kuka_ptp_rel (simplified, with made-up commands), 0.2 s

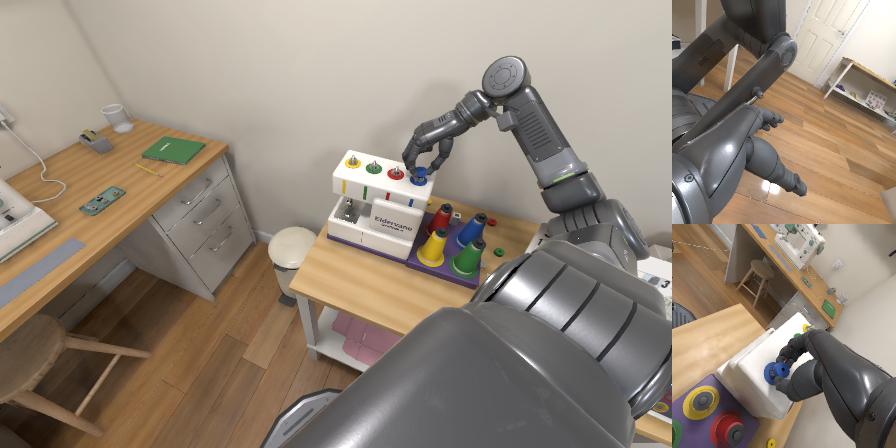R joints -6 67 36 92 97 -96 -50, 334 -520 1026, -2 1 -100, 68 74 0, 18, tips 13 32 123, 24 65 125, 6 65 125, -10 43 56, -22 41 51. L joints -2 17 -27 30 41 -93 -107, -83 334 539, -77 44 -47, 51 86 -3, 96, tips 15 12 123, 21 -106 124, 4 -106 125, -13 -107 122, -28 -104 102. Torso joints 332. Base. Head -37 49. Camera 59 -49 1420, 51 -40 -76, -61 -80 1

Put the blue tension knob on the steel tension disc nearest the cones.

R: PTP_REL {A1 -2.92, A2 -3.15, A3 4.79, A4 5.81, A5 -6.26, A6 2.78, A7 10.21}
R: GRIP(2.1)
R: SET_thumb({thumb_x 0.3, thumb_y 2.3, thumb_z -2.6})
R: SET_index({index_x 0.0, index_y -1.6, index_z -0.6})
R: SET_middle({middle_x 0.1, middle_y -1.1, middle_z -0.6})
L: PTP_REL {A1 0.06, A2 -0.01, A3 -0.01, A4 -0.13, A5 0.00, A6 0.03, A7 -0.08}
